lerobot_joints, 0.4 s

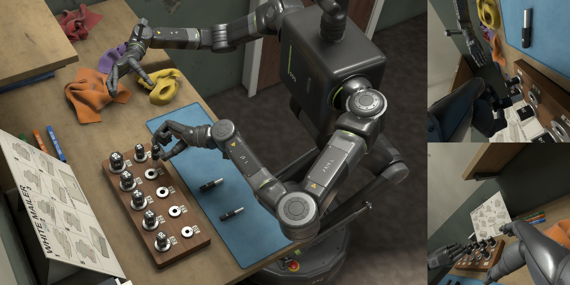R joints 24 41 -1 87 -65 61 -172, 521 -257 146, -5 97 -23, 99 9 14, 96, tips 15 -12 123, 21 106 124, 4 106 125, -13 107 122, -28 104 102. L joints 78 34 -90 118 7 -50 -1, 536 -2 128, 92 6 -40, -5 100 2, 9, tips 18 -29 107, 18 -63 108, 7 -45 63, -10 -43 56, -22 -42 51. Torso joints 241. Base. Camera 752 881 1227, -27 -59 -76, -92 38 3
{"right_j1.pos": 24.3, "right_j2.pos": 41.5, "right_j3.pos": -1.3, "right_j4.pos": 87.2, "right_j5.pos": -65.0, "right_j6.pos": 60.7, "right_j7.pos": -172.3, "right_grip.pos": 100, "right_thumb_x.pos": 15.0, "right_thumb_y.pos": -12.0, "right_thumb_z.pos": 123.1, "right_index_x.pos": 21.1, "right_index_y.pos": 105.7, "right_index_z.pos": 124.2, "right_middle_x.pos": 4.0, "right_middle_y.pos": 106.3, "right_middle_z.pos": 125.3, "right_ring_x.pos": -12.5, "right_ring_y.pos": 106.7, "right_ring_z.pos": 121.6, "right_little_x.pos": -28.2, "right_little_y.pos": 104.4, "right_little_z.pos": 102.2, "left_j1.pos": 78.2, "left_j2.pos": 34.1, "left_j3.pos": -89.7, "left_j4.pos": 117.8, "left_j5.pos": 7.3, "left_j6.pos": -50.1, "left_j7.pos": -1.0, "left_grip.pos": 10, "left_thumb_x.pos": 17.7, "left_thumb_y.pos": -29.4, "left_thumb_z.pos": 107.1, "left_index_x.pos": 17.8, "left_index_y.pos": -62.8, "left_index_z.pos": 108.3, "left_middle_x.pos": 6.8, "left_middle_y.pos": -44.7, "left_middle_z.pos": 63.2, "left_ring_x.pos": -10.3, "left_ring_y.pos": -42.7, "left_ring_z.pos": 56.1, "left_little_x.pos": -21.9, "left_little_y.pos": -42.0, "left_little_z.pos": 51.3, "t1.pos": 241.0, "forward.pos": 0.0, "left.pos": 0.0, "turn_left.pos": 0.0}

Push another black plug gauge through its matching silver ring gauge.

{"right_j1.pos": 24.2, "right_j2.pos": 41.4, "right_j3.pos": -1.3, "right_j4.pos": 87.2, "right_j5.pos": -64.9, "right_j6.pos": 60.7, "right_j7.pos": -172.4, "right_grip.pos": 100, "right_thumb_x.pos": 14.9, "right_thumb_y.pos": -12.0, "right_thumb_z.pos": 123.1, "right_index_x.pos": 21.1, "right_index_y.pos": 105.6, "right_index_z.pos": 124.3, "right_middle_x.pos": 3.9, "right_middle_y.pos": 106.3, "right_middle_z.pos": 125.3, "right_ring_x.pos": -12.6, "right_ring_y.pos": 106.7, "right_ring_z.pos": 121.6, "right_little_x.pos": -28.2, "right_little_y.pos": 104.3, "right_little_z.pos": 102.2, "left_j1.pos": 74.5, "left_j2.pos": 34.6, "left_j3.pos": -90.7, "left_j4.pos": 113.3, "left_j5.pos": -3.5, "left_j6.pos": -45.2, "left_j7.pos": 1.0, "left_grip.pos": 0, "left_thumb_x.pos": 18.2, "left_thumb_y.pos": -38.6, "left_thumb_z.pos": 102.8, "left_index_x.pos": 19.6, "left_index_y.pos": -53.2, "left_index_z.pos": 103.3, "left_middle_x.pos": 6.8, "left_middle_y.pos": -44.8, "left_middle_z.pos": 63.1, "left_ring_x.pos": -10.5, "left_ring_y.pos": -42.8, "left_ring_z.pos": 56.2, "left_little_x.pos": -21.4, "left_little_y.pos": -41.9, "left_little_z.pos": 51.6, "t1.pos": 241.4, "forward.pos": 0.0, "left.pos": -0.1, "turn_left.pos": 0.0}
